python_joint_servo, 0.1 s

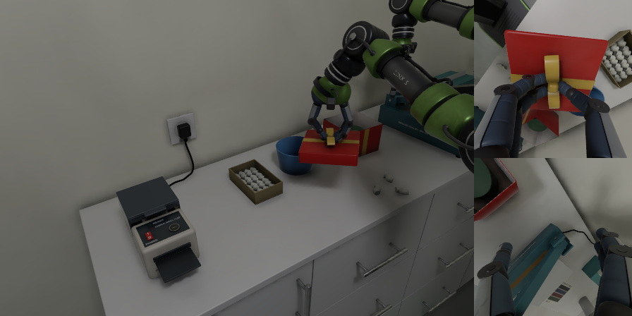R joints -1 34 65 15 -114 39, 682 -204 1045, 30 -15 -94, 77 -55 33, 126, tips 0 -75 146, 12 74 147, -12 74 147. L joints -8 4 106 -27 -85 -134, 519 200 1029, -5 -4 -100, 75 66 -6, 13, tips 0 15 146, 12 -17 146, -12 -13 147. Torso joints 808. Camera -40 760 1444, 76 -39 -52, -49 -87 -7
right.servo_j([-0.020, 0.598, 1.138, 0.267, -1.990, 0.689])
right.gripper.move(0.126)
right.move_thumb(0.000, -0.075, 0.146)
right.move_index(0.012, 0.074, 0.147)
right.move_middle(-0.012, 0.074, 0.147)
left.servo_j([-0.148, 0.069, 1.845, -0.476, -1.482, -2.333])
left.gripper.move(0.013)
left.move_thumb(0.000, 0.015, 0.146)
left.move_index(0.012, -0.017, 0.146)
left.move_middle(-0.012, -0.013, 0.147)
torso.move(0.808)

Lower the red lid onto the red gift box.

left.servo_j([-0.246, 0.161, 1.732, -0.434, -1.418, -2.400])
left.gripper.move(0.000)
left.move_thumb(0.000, 0.009, 0.144)
left.move_index(0.012, -0.013, 0.145)
left.move_middle(-0.012, -0.007, 0.144)
